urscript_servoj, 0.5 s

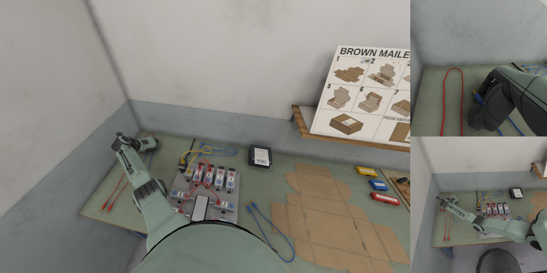R joints -46 45 48 -39 -78 102, 687 454 -1, 24 24 -94, 69 -72 0, 21, tips 23 29 129, 22 84 131, 8 52 90, -13 49 79. Torso joints 634. Base. Head 7 46. Camera 110 10 755, 69 8 -72, 11 -99 0
servoj([-0.8088, 0.7826, 0.8429, -0.6730, -1.3637, 1.7848])
rq_move(210)
set_thumb([0.023, 0.029, 0.129])
set_index([0.022, 0.084, 0.131])
set_middle([0.008, 0.052, 0.090])
set_ring([-0.013, 0.049, 0.079])
set_torso([0.634])
set_base([0.000, 0.000, 0.0000])
set_head([0.1152, 0.8014])

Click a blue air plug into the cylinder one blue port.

servoj([-0.8086, 0.7831, 0.8416, -0.6727, -1.3634, 1.7850])
rq_move(226)
set_thumb([0.023, 0.034, 0.129])
set_index([0.023, 0.079, 0.131])
set_middle([0.007, 0.052, 0.089])
set_base([0.000, 0.000, -0.0001])
